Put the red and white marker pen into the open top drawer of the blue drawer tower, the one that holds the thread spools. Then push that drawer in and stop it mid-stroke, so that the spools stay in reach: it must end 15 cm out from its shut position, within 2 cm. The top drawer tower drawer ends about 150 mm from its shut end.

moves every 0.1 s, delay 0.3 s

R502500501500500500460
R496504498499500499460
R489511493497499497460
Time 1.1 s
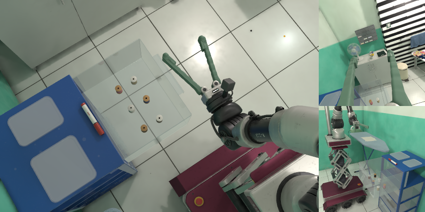C577 R516717346453508588588510546096e583633275

R480519485494499495469
R472527479491498494500
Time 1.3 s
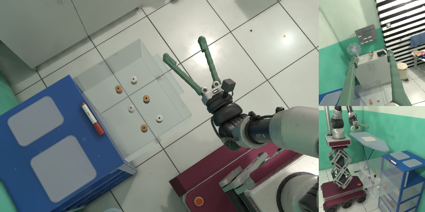C577 R516717346453508588588510546086e583633274

R466531475490498492500
R466533475490498492500
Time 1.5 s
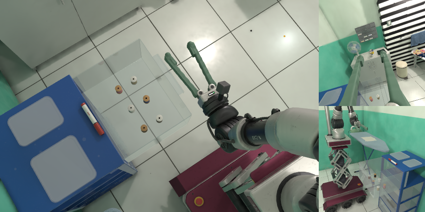C577 R512720344452512587588509547049e581634274

R465533474490498492500
R465533474490497492500e466517501
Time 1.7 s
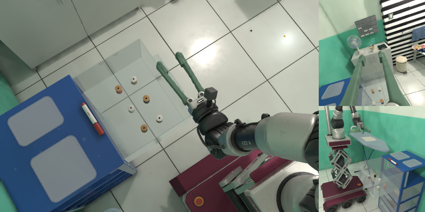C577 R505727339452521585588508547043e578635274

R466533474490497492500e467519501
R466533474489498492500e465521499
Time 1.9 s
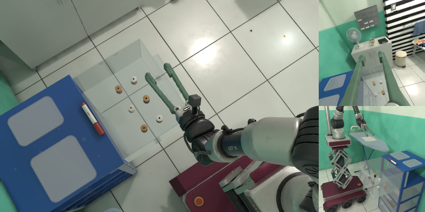C577 R497734333453530583588507548043e573637274

R466533474489498491500e464523498
R466532474490497492500e463525499
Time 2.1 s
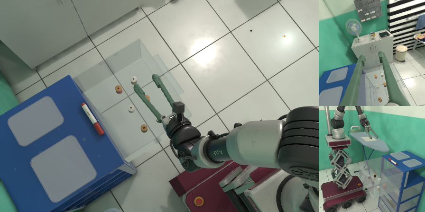C577 R488742327453539579587505549043e567640274

R466534476491497493500
R467535478491498493500
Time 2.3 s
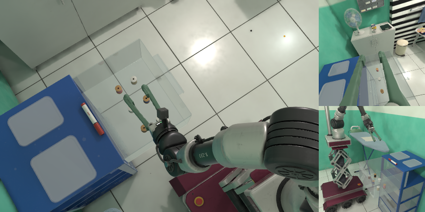C577 R480749321455548575587504549043e562643275

R467536479492498494500
R467537482493498495500
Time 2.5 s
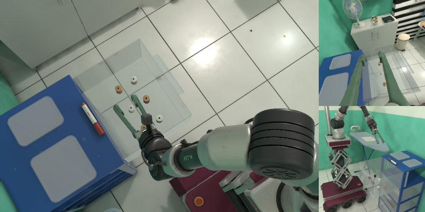C577 R472757316457556571586502551043e556647275

R468539486494498496500e459545502
R468540489495498497500
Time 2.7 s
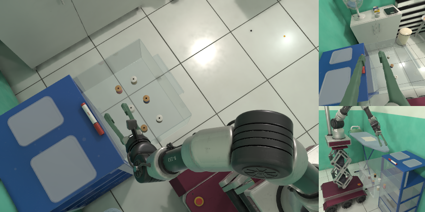C577 R464765311460563566586501551043e549652275

R474536494497499498500
R482527498
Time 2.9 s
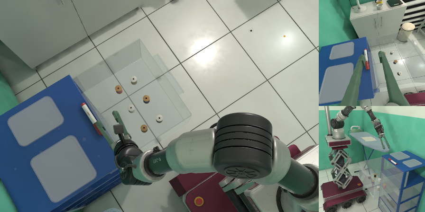C577 R457773307462568563585500552043e542659276

R491516500
R497506502
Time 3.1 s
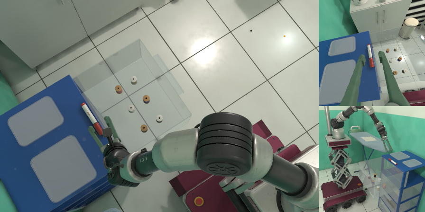C577 R449782305463571560585500553043e536667277

R501500501
hold
